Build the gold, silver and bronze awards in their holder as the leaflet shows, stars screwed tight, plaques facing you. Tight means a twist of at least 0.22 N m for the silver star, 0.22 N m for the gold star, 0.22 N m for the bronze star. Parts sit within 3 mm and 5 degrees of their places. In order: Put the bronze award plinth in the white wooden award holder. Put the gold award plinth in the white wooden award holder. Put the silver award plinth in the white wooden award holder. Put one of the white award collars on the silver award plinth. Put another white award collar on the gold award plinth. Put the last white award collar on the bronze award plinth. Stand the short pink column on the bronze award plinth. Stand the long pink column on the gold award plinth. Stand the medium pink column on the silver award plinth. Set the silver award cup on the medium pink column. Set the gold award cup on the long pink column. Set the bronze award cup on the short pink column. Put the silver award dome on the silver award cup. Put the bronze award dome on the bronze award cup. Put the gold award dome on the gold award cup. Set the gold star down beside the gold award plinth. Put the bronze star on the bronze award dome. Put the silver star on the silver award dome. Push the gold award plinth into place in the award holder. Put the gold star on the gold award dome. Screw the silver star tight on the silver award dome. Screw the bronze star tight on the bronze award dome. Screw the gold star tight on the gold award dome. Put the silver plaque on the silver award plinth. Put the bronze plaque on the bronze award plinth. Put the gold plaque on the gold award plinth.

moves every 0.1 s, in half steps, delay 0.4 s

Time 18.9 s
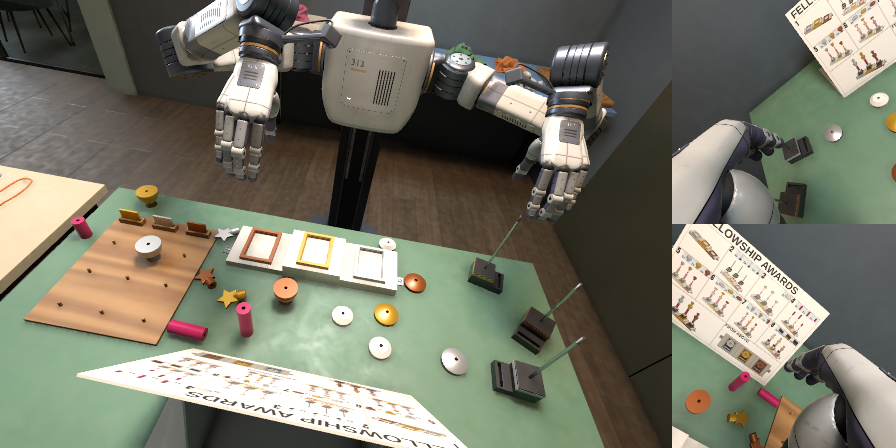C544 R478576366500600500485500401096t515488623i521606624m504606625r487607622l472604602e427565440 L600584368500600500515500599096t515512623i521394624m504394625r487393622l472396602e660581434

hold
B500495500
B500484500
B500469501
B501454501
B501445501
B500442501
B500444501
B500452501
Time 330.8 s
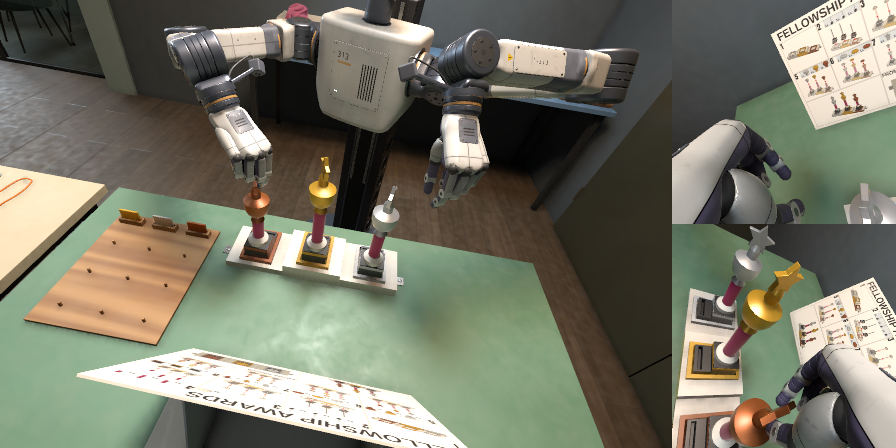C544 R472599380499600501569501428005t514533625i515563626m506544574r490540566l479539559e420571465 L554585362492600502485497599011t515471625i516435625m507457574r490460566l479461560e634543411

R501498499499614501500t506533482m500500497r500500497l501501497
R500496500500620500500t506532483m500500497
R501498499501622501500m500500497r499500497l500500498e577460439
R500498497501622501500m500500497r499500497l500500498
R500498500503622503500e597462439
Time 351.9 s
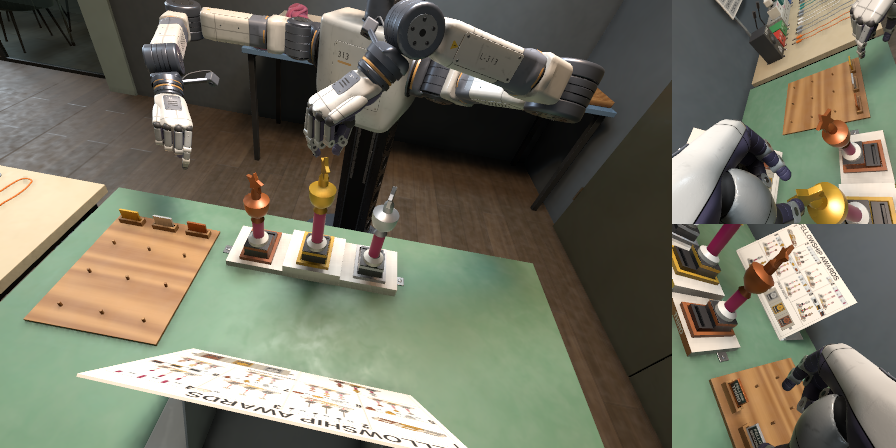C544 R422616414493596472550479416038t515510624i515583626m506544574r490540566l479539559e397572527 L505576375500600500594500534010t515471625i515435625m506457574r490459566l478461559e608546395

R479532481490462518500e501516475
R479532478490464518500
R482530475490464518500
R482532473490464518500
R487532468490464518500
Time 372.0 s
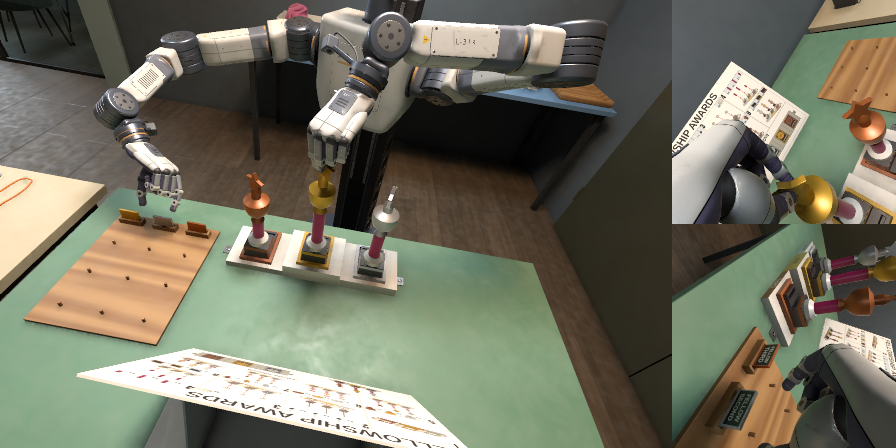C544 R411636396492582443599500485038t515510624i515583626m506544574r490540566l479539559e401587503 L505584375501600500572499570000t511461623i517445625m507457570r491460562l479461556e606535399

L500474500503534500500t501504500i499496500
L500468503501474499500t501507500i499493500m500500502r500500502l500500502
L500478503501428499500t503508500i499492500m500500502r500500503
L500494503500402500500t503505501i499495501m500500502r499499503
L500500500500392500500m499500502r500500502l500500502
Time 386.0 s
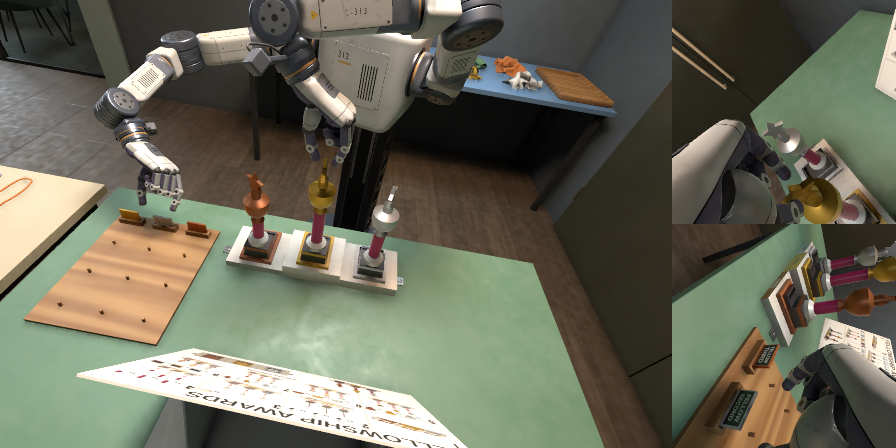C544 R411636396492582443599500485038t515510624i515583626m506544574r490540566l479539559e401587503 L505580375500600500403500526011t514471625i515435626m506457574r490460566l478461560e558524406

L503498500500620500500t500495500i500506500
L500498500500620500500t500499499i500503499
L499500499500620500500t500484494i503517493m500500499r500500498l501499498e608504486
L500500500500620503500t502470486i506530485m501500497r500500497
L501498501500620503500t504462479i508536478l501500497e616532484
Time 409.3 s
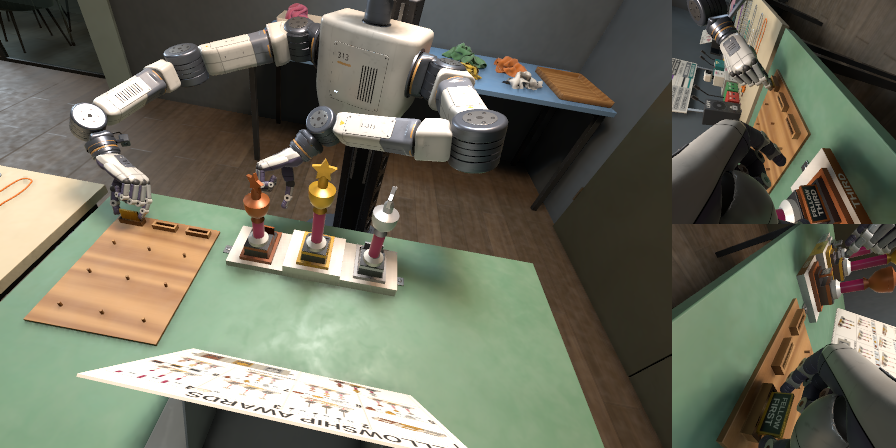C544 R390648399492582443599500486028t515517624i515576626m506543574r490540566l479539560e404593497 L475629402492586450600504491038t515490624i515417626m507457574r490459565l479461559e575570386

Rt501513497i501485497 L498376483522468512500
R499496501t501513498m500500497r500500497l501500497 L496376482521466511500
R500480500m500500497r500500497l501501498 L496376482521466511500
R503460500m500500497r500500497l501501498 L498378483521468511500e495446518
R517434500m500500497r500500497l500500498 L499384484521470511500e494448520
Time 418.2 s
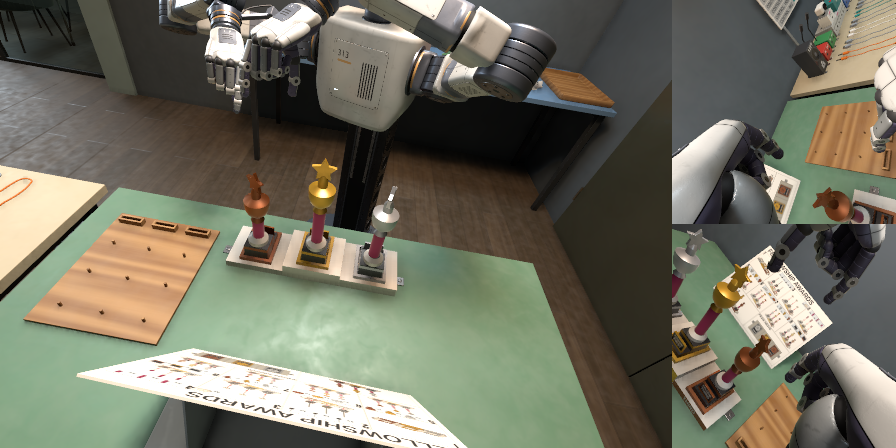C544 R455581422498597478526479406055t515499624i515594626m506544575r490540566l478539560e398565515 L480560395493599487580514558054t515500624i515406626m507457574r490460566l479461559e581538393

L611496513501480499500e587506522
L613496515500480497500
L611496513500480497500
L611496513501480499500
L604496511501480499500
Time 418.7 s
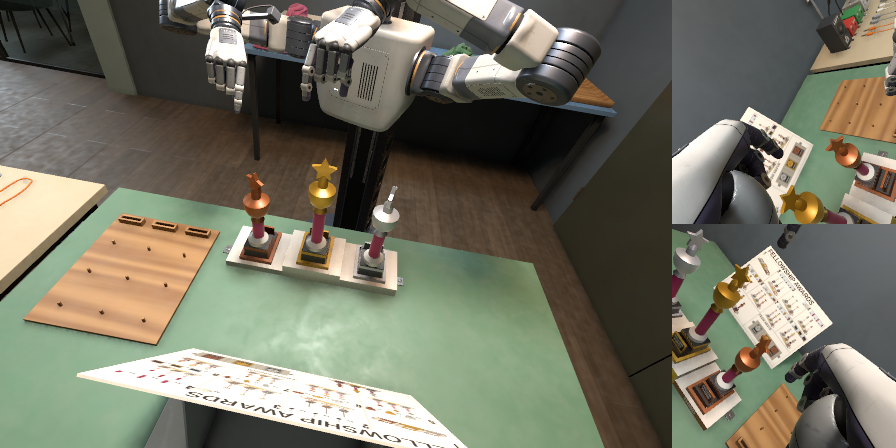C544 R456581422498597478526479406055t515499624i515594626m506544575r490540566l478539560e398565515 L506559398494599486570514570055t515501624i515406626m507457574r490460566l479461559e602538396

L593496511501482499500
L571496508501488499500
L547496506501492499500
L524498502
hold
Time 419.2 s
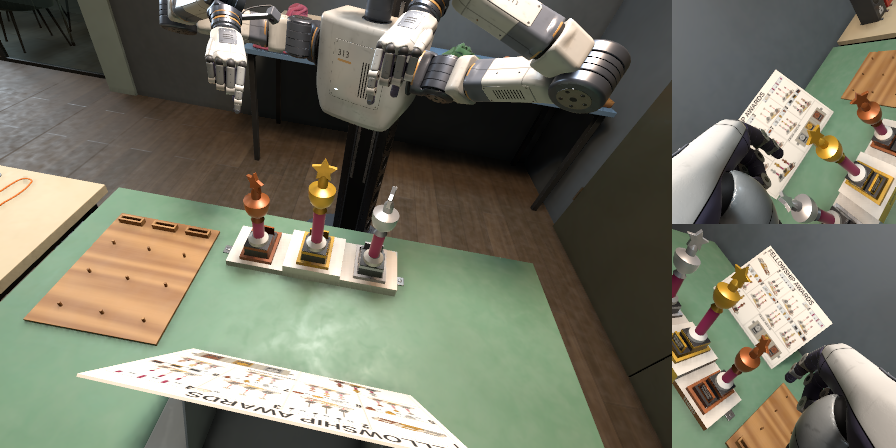C544 R456581422498597478526479406055t515499624i515594626m506544575r490540566l478539560e398565515 L533559401497599485557514581055t515501624i515406626m507457574r490460566l479461559e623542403

hold
hold
hold
hold
hold
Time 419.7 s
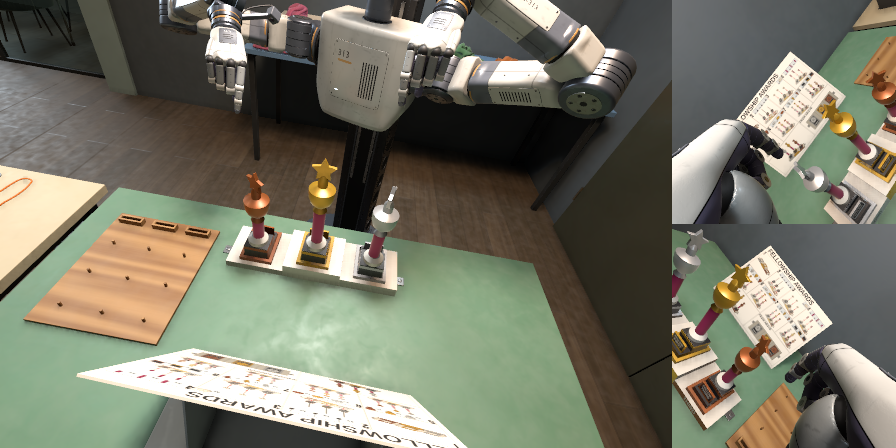C544 R456581422498597478526479406055t515499624i515594626m506544575r490540566l478539560e398565515 L543558402498599485551513585055t515501624i515406626m507457574r490460566l479461559e631545407

hold
hold
hold
hold
hold
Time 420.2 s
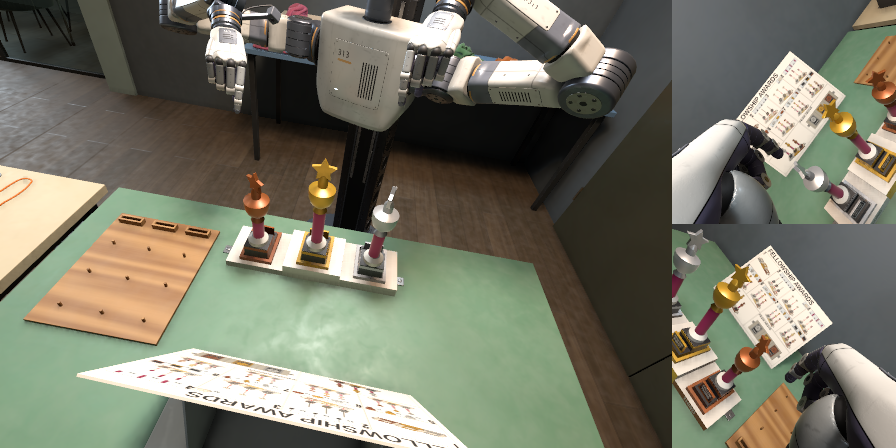C544 R456581422498597478526479406055t515499624i515594626m506544575r490540566l478539560e398565515 L543558402499599485551513585055t515501624i515406626m507457574r490460566l479461559e631545407

hold
hold
hold
hold
hold
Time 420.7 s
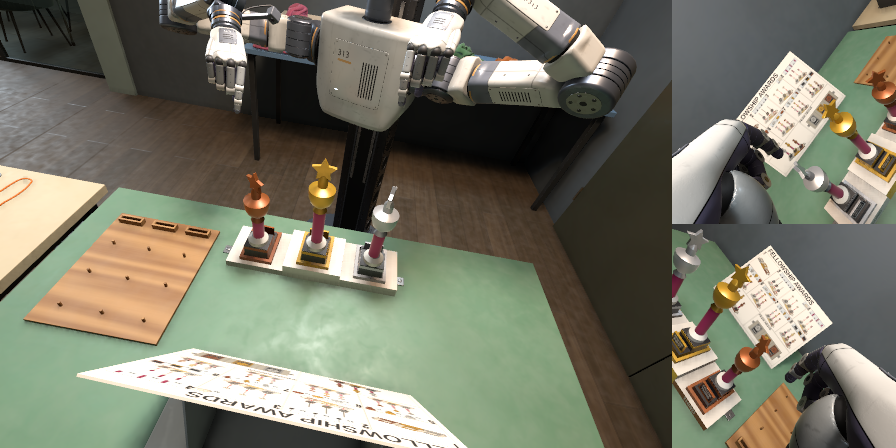C544 R456581422498597478526479406055t515499624i515594626m506544575r490540566l478539560e398565515 L543558402499599485551513585055t515501624i515406626m507457574r490460566l479461559e631545407

done
